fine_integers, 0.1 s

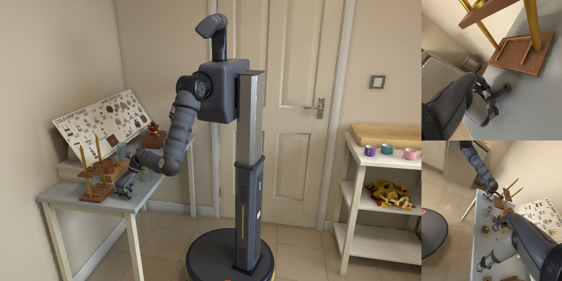R 360 -110 1047, 0 0 -100, 18 98 0, 96, tips 15 -12 123, 21 106 124, 4 106 125, -13 107 122, -28 104 102. L 411 363 766, 0 0 -100, -32 -95 0, 2, tips 18 -34 106, 18 -57 108, 6 -45 63, -10 -42 56, -22 -42 51. Base. Camera -589 1244 1541, 46 -81 -36, -88 -48 -3
36021,-11049,104748,-2787,-31292,8,9600,1495,-1203,12306,2110,10567,12423,396,10635,12532,-1253,10670,12162,-2814,10437,10222,41071,36277,76600,-30999,5031,-53,158,1777,-3401,10639,1843,-5660,10816,632,-4457,6293,-1010,-4186,5628,-2186,-4174,5093,0,0,0

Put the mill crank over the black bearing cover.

35999,-11078,104753,-2788,-31296,4,9600,1492,-1200,12307,2112,10562,12425,393,10631,12533,-1256,10666,12164,-2815,10434,10224,41075,36300,77772,-30995,5022,-34,49,1902,-4903,9788,2162,-4220,9831,629,-4410,6340,-1019,-4212,5601,-2149,-4175,5084,-5,0,-4
